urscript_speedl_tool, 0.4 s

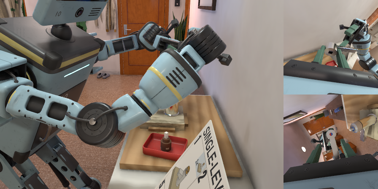R 146 144 757, -2 26 97, -15 95 -26, 61. L 148 169 826, 48 23 -85, -81 -27 -53, 36. Base. Camera 470, 0 36 93, 100 1 0

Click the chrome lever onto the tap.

speedl(in_tool([0.026, 0.009, 0.040, 0.05, 0.02, -0.01]), a=5) # right
rq_move(114) # right
speedl(in_tool([0.000, 0.000, 0.000, 0.00, 0.00, 0.00]), a=5) # left
rq_move(254) # left
set_base([0.000, 0.000, 0.000])
